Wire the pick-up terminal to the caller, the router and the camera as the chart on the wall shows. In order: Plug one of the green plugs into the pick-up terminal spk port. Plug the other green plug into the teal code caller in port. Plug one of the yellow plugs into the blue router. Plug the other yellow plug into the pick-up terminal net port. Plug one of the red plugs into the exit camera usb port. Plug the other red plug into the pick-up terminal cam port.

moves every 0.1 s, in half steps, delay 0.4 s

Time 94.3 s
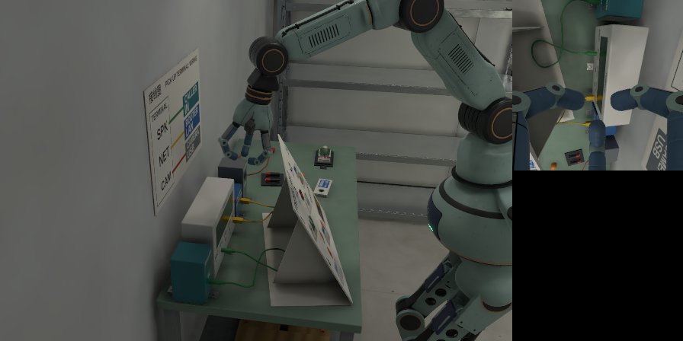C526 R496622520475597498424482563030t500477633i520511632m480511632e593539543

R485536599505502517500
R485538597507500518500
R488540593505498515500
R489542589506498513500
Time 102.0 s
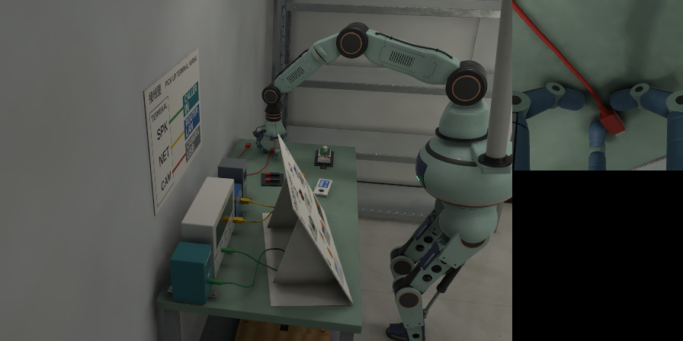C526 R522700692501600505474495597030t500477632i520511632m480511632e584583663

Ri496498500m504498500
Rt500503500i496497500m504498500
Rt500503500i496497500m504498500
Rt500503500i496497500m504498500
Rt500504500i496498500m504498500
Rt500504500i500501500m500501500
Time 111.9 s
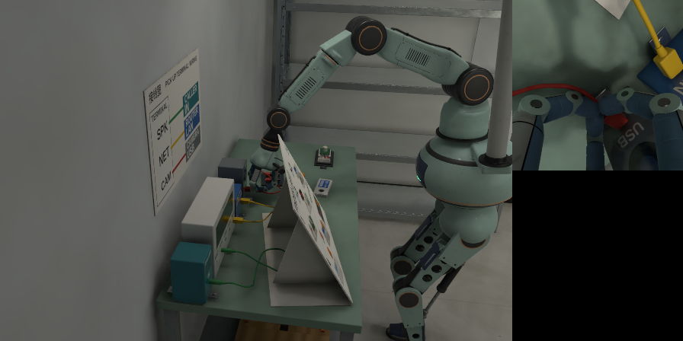C526 R507692601475596487404474494000t500495632i509506632m493502631e583571620

Rt500483502i508504500m491506502
Rt500485501i508503500m492505502
Rt500490500i504502501
hold
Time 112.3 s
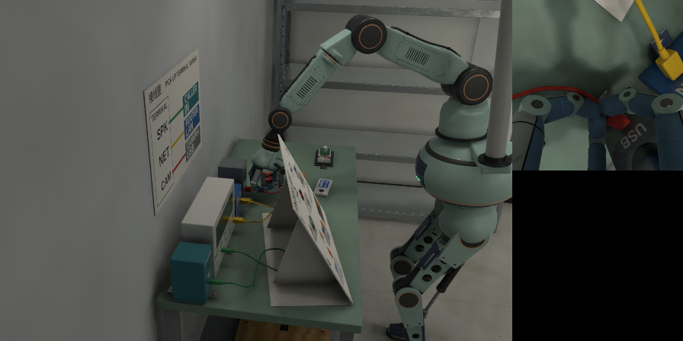C526 R507692601475596487404474494006t500491631i511507632m490505630e583570620

hold
Rt500500501i499500500
Rt500501500
Rt500502500
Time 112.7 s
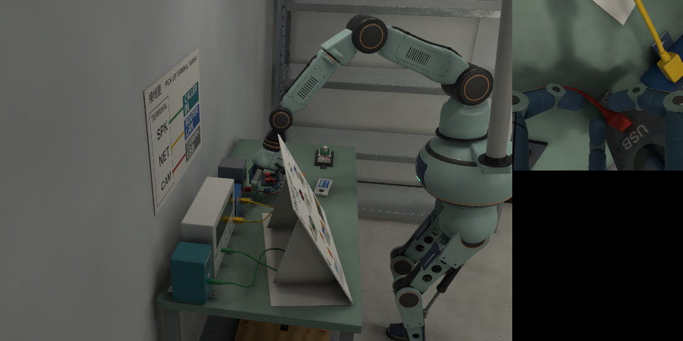C526 R508692601475596487404474494027t500476632i518510633m483510632e583570620

Rt500503500
R502496502t500498500i504502500m496503500
R506474509502498500500
R512452521504494501500
R515450550512488502500t500499500
R511460580517480505500t500501500
R506482595521474506500
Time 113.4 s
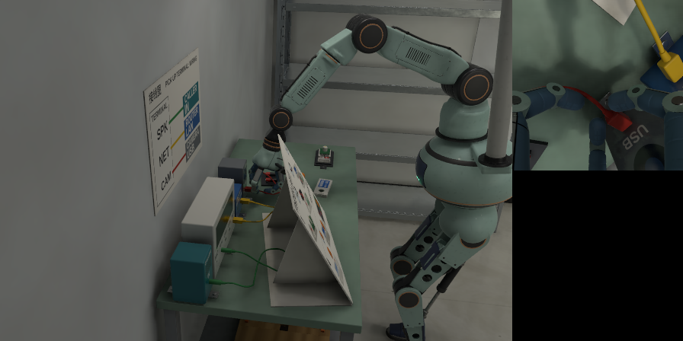C526 R508691601475596487404474494029t500476633i519511633m481511632e584568621

R503500598524474503500
R503492596520478490500
R504474595514484478500
R504472595510486471500
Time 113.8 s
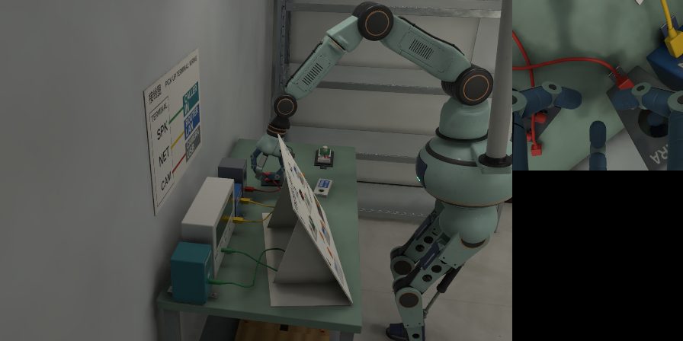C526 R511682614473596493406472480034t500474633i521512633m479513632e588560627

R501482588508488469500
R501504567507492477500
R500522541505494487500
R501520516
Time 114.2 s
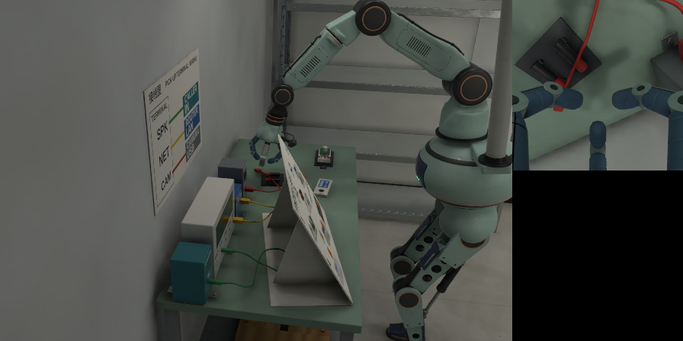C526 R512679635483599501409485462034t500475633i521512633m479513632e588561635

R501506504500500498500
R500500500
hold
R498504500t500501500i499500500m500499500
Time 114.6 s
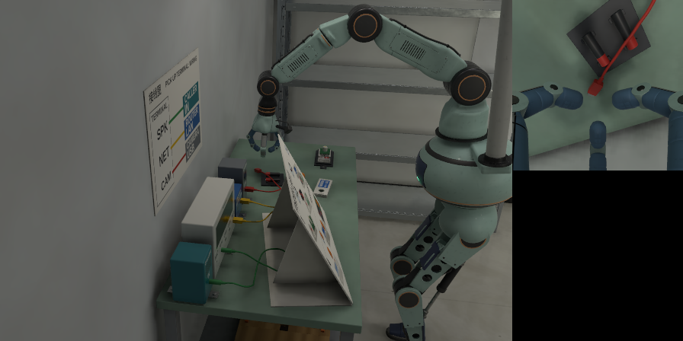C526 R512680648498600504410500456034t500475633i521512633m479513632e584567639

R494516497494498497500t500503499i496498498m503498499
R491530494487494493500t500501500i499500500m500499500
R487546493480492490500t500503499i496497498m504498498
R485554493478492489500t500500501i501500501m500500501
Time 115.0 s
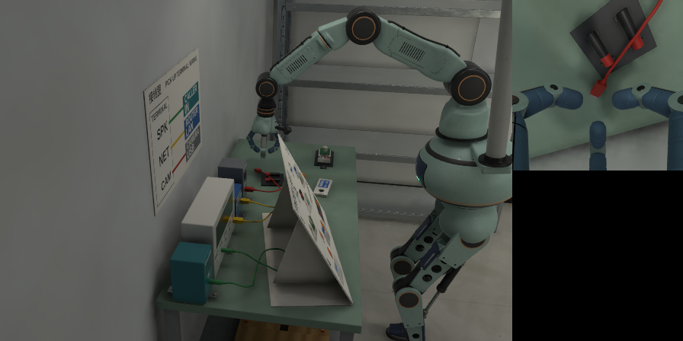C526 R512681648498600504410500456033t500475633i521512633m479513632e584568639

R491554494481494492500m500500501
R494546497489496496500t500499500
R498536498
R500528500
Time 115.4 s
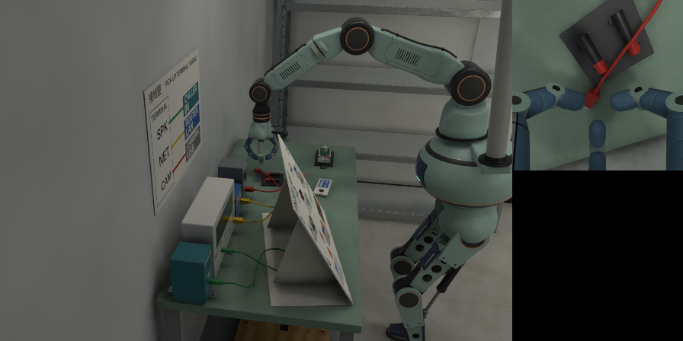C526 R510690646505600492412501452027t500478632i518510632m481511632e579581643

R500514500
R500506500
hold
hold
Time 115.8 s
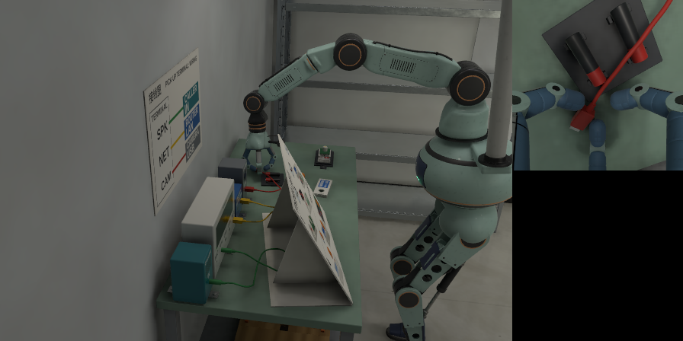C526 R509698646508599487413500450030t500477632i520511633m480511633e577589644

R500498500498498500500
R500496500494496499500t500505501i495498500m505497500
hold
Rt500505500i495497500
Rt500504500i495497500m505497500
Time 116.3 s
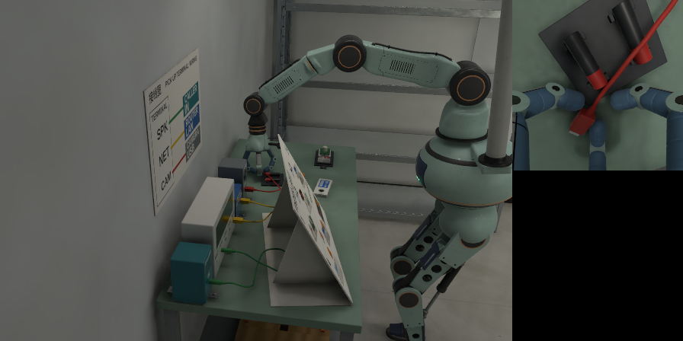C526 R509698646508599486414500450030t500477632i520511633m480511633e577590644

Rt500504500i495497500m505497500
Rt500504500i495497500m505497500
Rt500500499i495497499m500500499
Ri495497500
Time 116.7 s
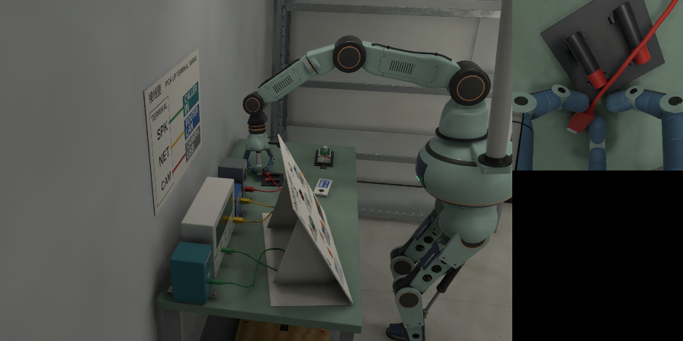C526 R509698646508598484414499449018t500483633i514509633m485508633e577591645

Ri495497500
Ri496497500
Rt500502500i499499499m502498499
Rt500504498i497498496m505497497
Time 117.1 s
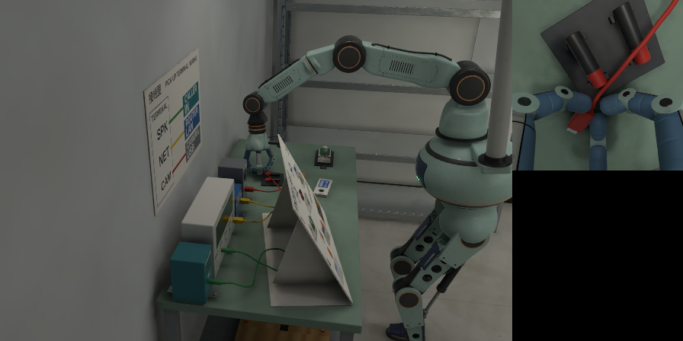C526 R509698646508598484414499449012t500484633i509505633m487508633e577591645

Rm506496497
R500494500t500504498i497498497
R500486500t500504498i497498498m504496497
R500476500t500504498i497498498m504497497
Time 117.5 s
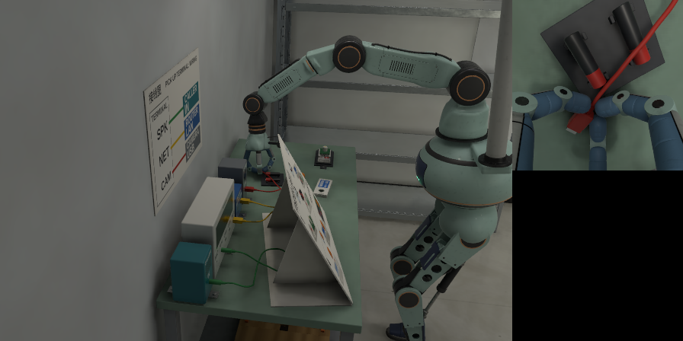C526 R509698646508598484414499449008t500484632i505503632m487508632e577591645

R500468500500500498500i498499499m503498498
R500458500
R498454500t500503499m502498499
R500468498i497498499
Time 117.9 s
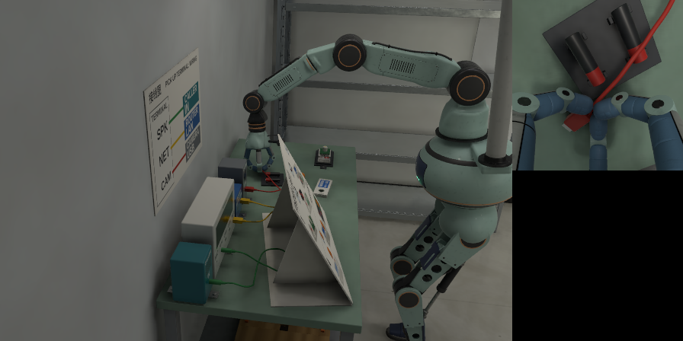C526 R509695646508598484414499449004t500486632i504502630m491506631e578588645

hold
R500500500t500504498m503497498
Ri497498498m504497498
R500498498500500502500t500506497i495496496m506496496
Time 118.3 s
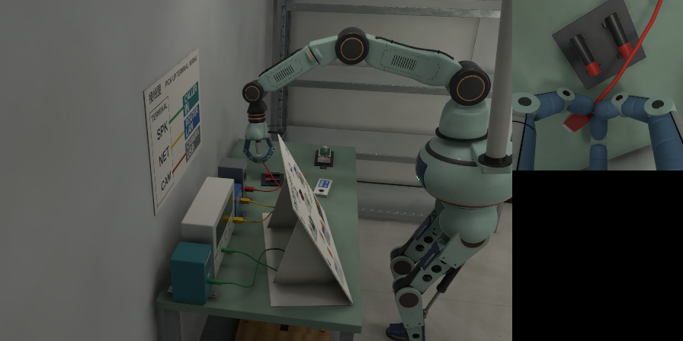C526 R509687646509598485414500449003t500486632i504503631m491506631e579583644

R502484490500496508500t500507496i493495495m507495495
R506468481503490515500t500506497i495496496m505496496
R510464471506484522500t500504498i497498498m503497498
R510468467507480526500
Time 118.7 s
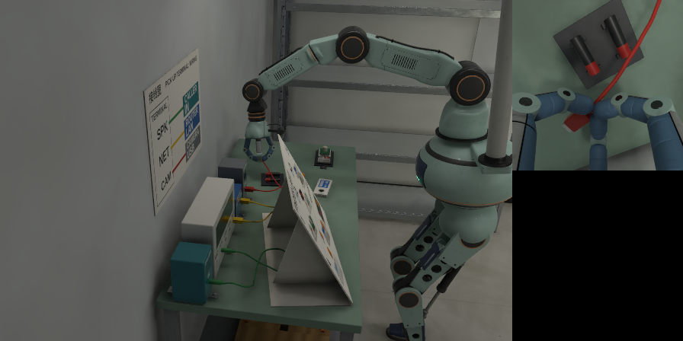C526 R509687645508598485414499449003t500487632i503502631m491506631e579583644

R508466469507478526500
R506466469507476526500
R503464466509474526500
R501462464509472524500
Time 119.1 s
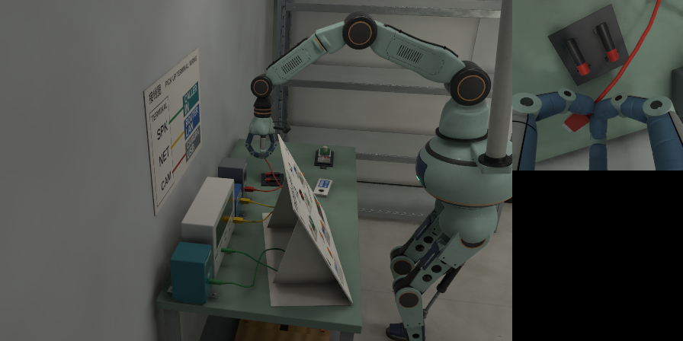C526 R511680640495599488421488439002t500487633i503502631m491506632e584567640

R501460464510472522500
R499456463512472521500
R496452458513472519500
R492448458513472517500
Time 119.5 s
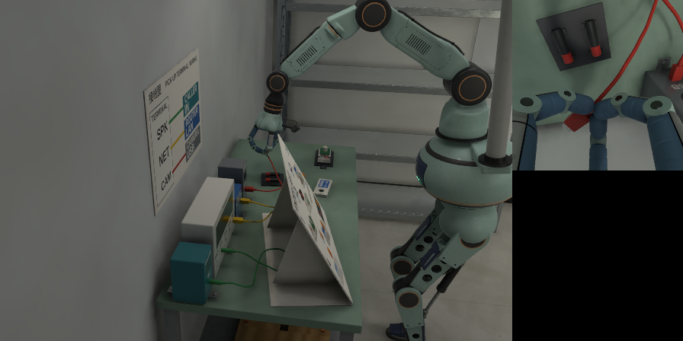C526 R511672633477597491438479424002t500487633i503502631m491506632e591555636

R488444457513470515500
R486438457514468513500
R483432454514468513500
R481428453514468511500
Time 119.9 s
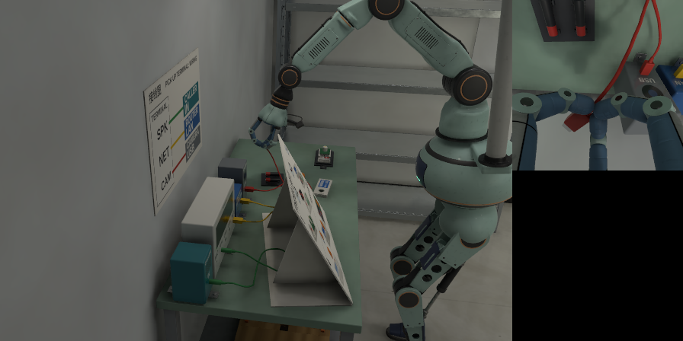C526 R510661624465593494459479411002t500487633i503502631m491506632e598546631

R477424451515466507500
R477422453514468503500
R479434461510474502500
R481448470508480502500
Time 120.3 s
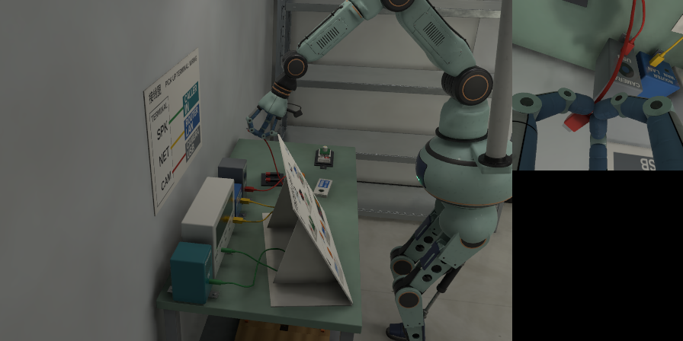C526 R506647614457590494484486402002t500487633i503502631m491506632e604541626

R489472484
R495490495500496500500
hold
hold
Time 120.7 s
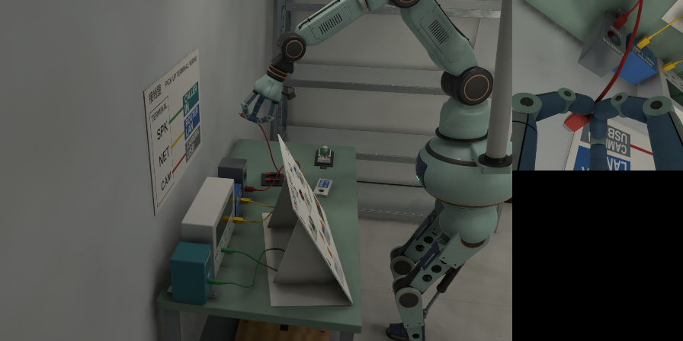C526 R501632605457590493504494400002t500487633i503502631m491506632e606539624

hold
B500503500
B500508500
B500513500
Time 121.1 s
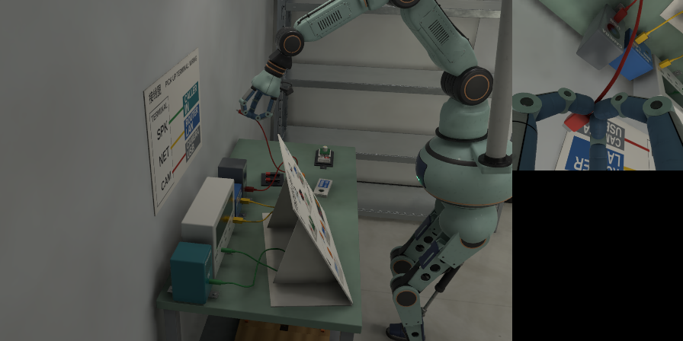C526 R501631605457590492506494400002t500487633i503503631m491506632e606539623

B500517500
B500522500
B500526500
B500530500
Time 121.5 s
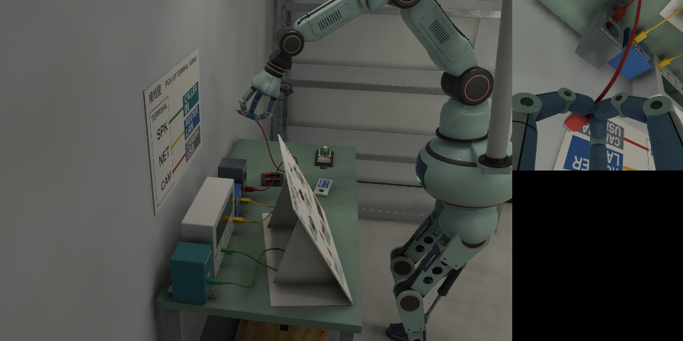C526 R500631602457590492506494400002t500487633i503503631m491506632e605539620

B500533500
B500534500
B500536500
B500536500
